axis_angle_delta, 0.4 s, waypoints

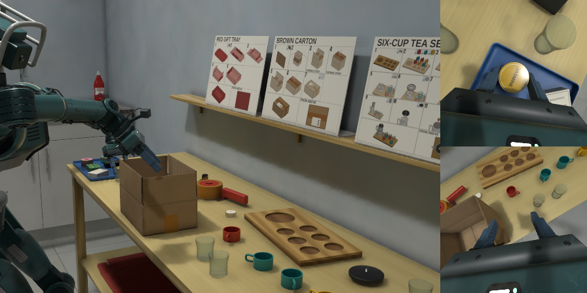R 508 -257 252, 67 0 -74, -1 -100 -1, 70. L 377 546 26, 26 -42 -87, -83 -55 2, 56. Base. Camera 462 -1701 616, 16 96 -21, 99 -16 1

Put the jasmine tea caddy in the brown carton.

right position: 0.0 0.0 0.0
left position: 0.3 -1.4 5.8; gripper: 5.4
